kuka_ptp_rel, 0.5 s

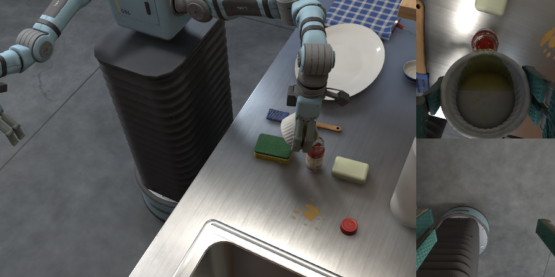R joints 70 0 46 0 -115 0, 553 -211 16, 0 0 -100, 0 -100 0, 120. L joints -1 107 63 -71 97 85, 277 606 135, 2 -6 -100, 94 34 0, 87. Torso joints 289. Camera 984 843 1027, -51 -38 -77, -49 87 -10

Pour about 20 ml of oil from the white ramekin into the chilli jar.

R: PTP_REL {A1 0.02, A2 0.01, A3 -0.05, A4 0.01, A5 0.03, A6 0.00}
L: PTP_REL {A1 1.97, A2 0.26, A3 6.90, A4 -5.93, A5 0.08, A6 5.92}
L: GRIP(75.4)
